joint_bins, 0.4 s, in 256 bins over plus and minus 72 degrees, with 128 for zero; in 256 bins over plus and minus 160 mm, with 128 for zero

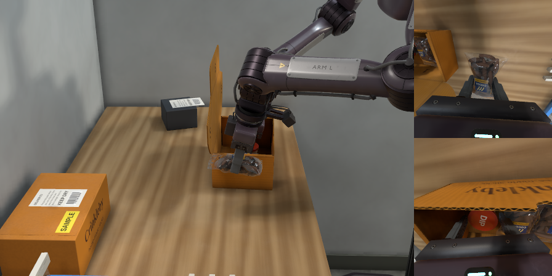R joints 24 21 -58 70 -36 -63 86, 457 -123 816, 21 -17 -96, 0 98 -18, 73. L joints 18 43 -33 93 -67 -39 97, 472 224 942, 21 -15 -97, 7 99 -14, 39. Torso joints 932. Base. Camera 411 1288 1501, 11 -90 -42, -99 -12 -2

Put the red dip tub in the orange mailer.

116 139 147 158 114 126 135 168 118 128 114 146 170 106 111 89 128 128 128 128
